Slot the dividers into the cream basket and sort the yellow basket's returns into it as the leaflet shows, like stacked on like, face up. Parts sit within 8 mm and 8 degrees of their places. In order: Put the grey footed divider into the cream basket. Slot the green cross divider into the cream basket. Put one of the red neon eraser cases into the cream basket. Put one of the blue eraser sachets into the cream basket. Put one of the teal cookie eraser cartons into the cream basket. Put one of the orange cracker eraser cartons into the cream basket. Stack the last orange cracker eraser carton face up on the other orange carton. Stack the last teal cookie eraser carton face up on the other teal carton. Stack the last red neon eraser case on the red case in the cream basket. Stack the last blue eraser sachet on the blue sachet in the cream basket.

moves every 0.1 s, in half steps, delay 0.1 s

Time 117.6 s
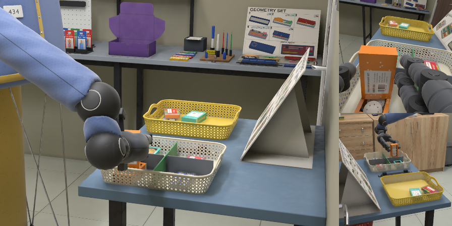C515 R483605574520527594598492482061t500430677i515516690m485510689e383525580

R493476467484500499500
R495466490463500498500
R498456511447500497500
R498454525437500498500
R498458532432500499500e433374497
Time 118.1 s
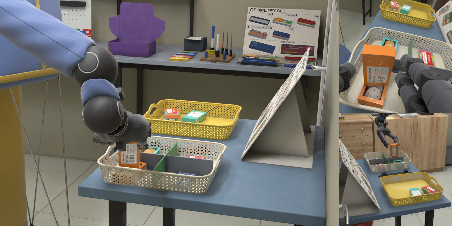C515 R482598571521555580598484485061t500430677i515516690m485510689e373504578

R501458536431500500500e440380504
R503458535430500502500
R505464537430500502500e467416514
R502470537430502502500e476444511
R499480538431502503500e489466510
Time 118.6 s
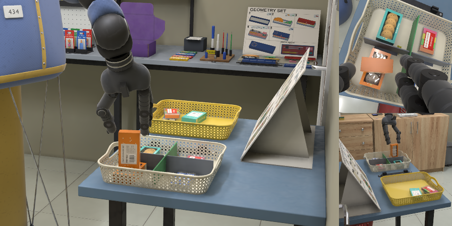C515 R483590579521592533598479496061t500430677i515516690m485510689e359479579

R501488536431502503500e515464517
R501500539430502505500e544452531
R501508539430504505500e573432552
R498518539430504505500e601438565
R498522537433506504500e620456573
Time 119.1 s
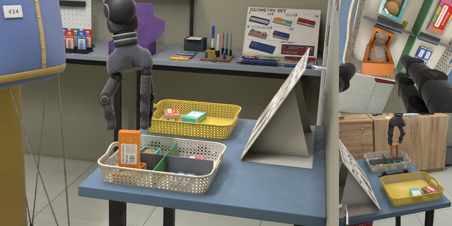C515 R483591586519595474598482505061t500430677i515516690m485510689e370464589

R497524534437506505500e632476576
R498522529444506506500e639492583
R499520528449504505500e642504590
R500520526449506505500
R500520526452506505500e643528602
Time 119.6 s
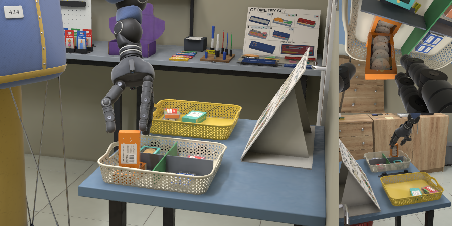C515 R482597592514572432599488508061t500430677i515516690m485510689e403461610

R500516522462504504500e623522604
R499510516473504501500e594510594
Re556506557
R497502505494502501500
R497500501
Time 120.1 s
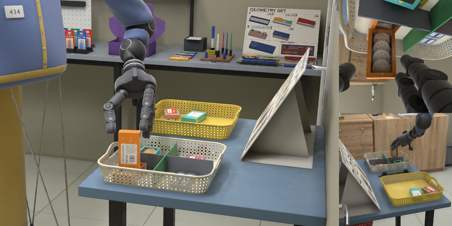C515 R482599595512557419599491508061t500430677i515516690m485510689e422462628

hold
hold
hold
hold
R501498503
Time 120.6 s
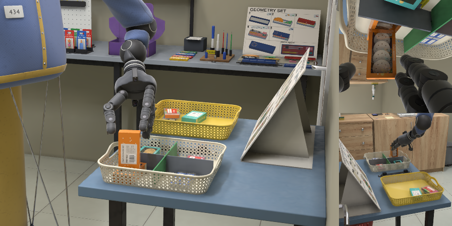C515 R482599595512557418599492508061t500430677i515516690m485510689e423463629

hold
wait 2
R503504492500502500500
R506512480500504500500
R507518471500504500500
R505518470
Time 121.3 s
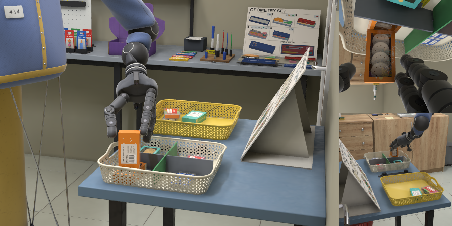C515 R483602591510557418599492506061t500430677i515516690m485510689e423466627

R503518473500502500500
R502514478
R501508487
hold
hold
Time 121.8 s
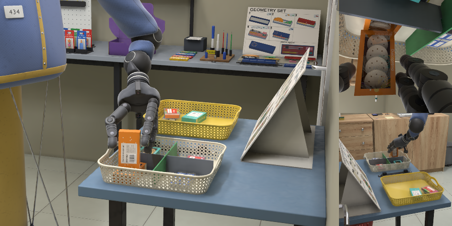C515 R484606585509557418600492505061t500430677i515516690m485510689e423469624

hold
hold
hold
R499496502
hold
